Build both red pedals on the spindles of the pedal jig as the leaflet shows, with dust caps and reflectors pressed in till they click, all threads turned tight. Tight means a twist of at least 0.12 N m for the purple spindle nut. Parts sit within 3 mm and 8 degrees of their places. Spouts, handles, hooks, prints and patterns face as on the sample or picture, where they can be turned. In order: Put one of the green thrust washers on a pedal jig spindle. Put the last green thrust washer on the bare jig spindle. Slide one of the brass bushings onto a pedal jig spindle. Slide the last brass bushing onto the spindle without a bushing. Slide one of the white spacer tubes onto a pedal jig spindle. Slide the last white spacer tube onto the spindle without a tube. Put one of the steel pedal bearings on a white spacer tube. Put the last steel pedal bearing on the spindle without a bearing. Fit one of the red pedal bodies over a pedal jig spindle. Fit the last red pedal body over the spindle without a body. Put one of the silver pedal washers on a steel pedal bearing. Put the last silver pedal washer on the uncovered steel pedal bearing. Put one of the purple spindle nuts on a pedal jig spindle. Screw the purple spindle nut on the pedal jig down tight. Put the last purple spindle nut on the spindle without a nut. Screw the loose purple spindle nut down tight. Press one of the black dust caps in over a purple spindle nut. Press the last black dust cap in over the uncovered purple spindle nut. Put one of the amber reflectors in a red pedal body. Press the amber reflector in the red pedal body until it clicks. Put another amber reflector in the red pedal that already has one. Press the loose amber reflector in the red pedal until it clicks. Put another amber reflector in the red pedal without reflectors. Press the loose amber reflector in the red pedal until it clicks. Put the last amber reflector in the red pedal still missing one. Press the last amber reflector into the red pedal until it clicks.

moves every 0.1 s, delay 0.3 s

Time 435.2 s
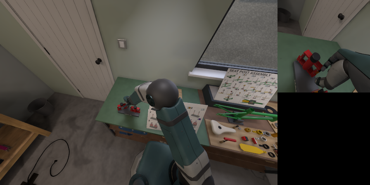C552 R472685359495600494455503589012t516528624i515565625m506543574e517559296 E525552

R501517498i499506501
Ri499508502
R502515496i499510503
R502511496i499511504
R501505496i498512504
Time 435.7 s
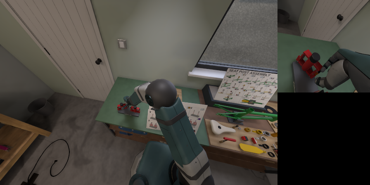C552 R471686361494600496455500589009t516527624i516560623m506543574e516560298 E525552

R501499497i498512503
R500494499
R500489500
R500486499i500499500
R501488499i501494499
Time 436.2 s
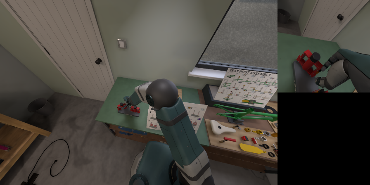C552 R471685359495600495455502589013t516528624i515568626m506543575e517559296 E525552

R500492500i501493499
hold
R500499500
hold
hold
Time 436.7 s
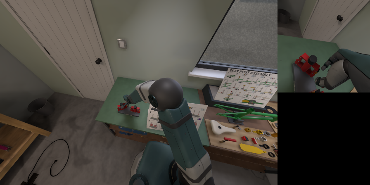C552 R472679359495600494455503589014t516527624i515569626m506543574e519555293 E525552

hold
R493502504502496499500
R486504509504492497500
R485506510504491497500
R488509507504493498500
R493511503502496499500
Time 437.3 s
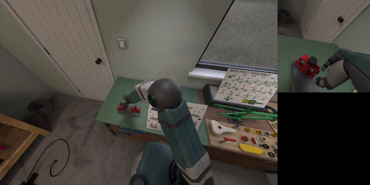C552 R470680360497600496451502587013t516527624i515567626m506543574e518556294 E525552

R498511501
R503507498
R506503495
R507500493
R507499493
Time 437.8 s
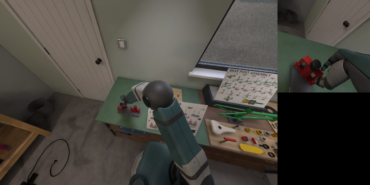C552 R466685363500600500444501583013t516527624i515567626m506543574e515561297 E525552

R506500492500500500500
R504500491
R503500490
R502500490
R501500490500499500500
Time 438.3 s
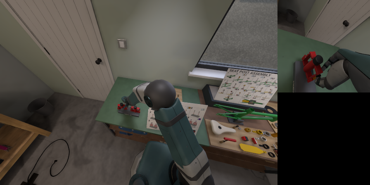C552 R469685359500600500444500583013t516527624i515567626m506543574e516560296 E525552

R499500490
R498500490500498500500
R496500490500498500500
R494500490500498500500
R493500491500498500500
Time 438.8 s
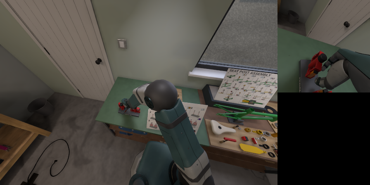C552 R469685354500600500443500582013t516527624i515567626m506543574e516558294 E525552

R492500493500498500500
R491500494500498500500
R491500495500498500500
R490500496500498500500
R490500498500498500500
